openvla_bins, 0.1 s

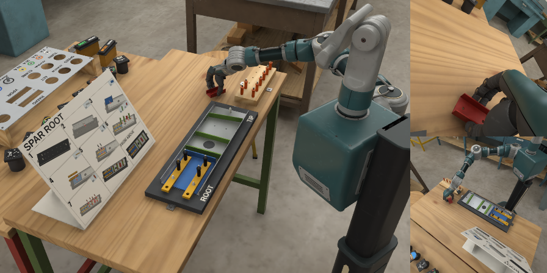R 40 -187 1771, -2 74 67, -56 -56 61, 30, tips 15 23 124, 24 68 126, 6 68 125, -10 40 63, -21 40 57. Base. Camera 1013, 0 -77 -64

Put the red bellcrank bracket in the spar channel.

128 122 123 128 127 127 40 128 128 128 128 128 128 128 128 128 128 128 128 128 128 127 128 128 128
